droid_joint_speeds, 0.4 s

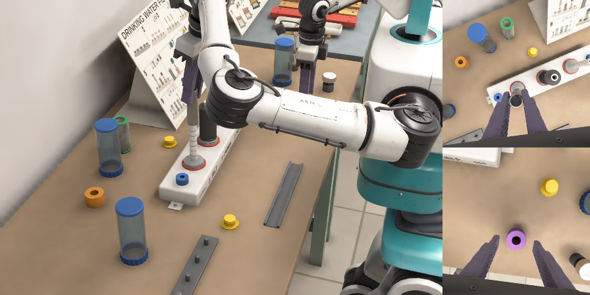R joints 117 77 -123 130 -90 81 50, 335 -321 918, 0 0 -100, 1 -100 0, 67. L joints 103 20 -81 84 -88 97 51, 524 59 1089, 20 -5 -98, -24 -97 0, 23. Torso joints 369. Base. Camera 51 1238 1807, 27 -78 -56, -95 -32 0

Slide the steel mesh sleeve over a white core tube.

[0.00, 0.00, 0.00, 0.00, 0.00, 0.00, 0.00, 0.48, -0.02, 0.01, -0.01, 0.02, -0.02, -0.02, 0.01, 1.00, 0.000, 0.000, 0.000, 0.000]
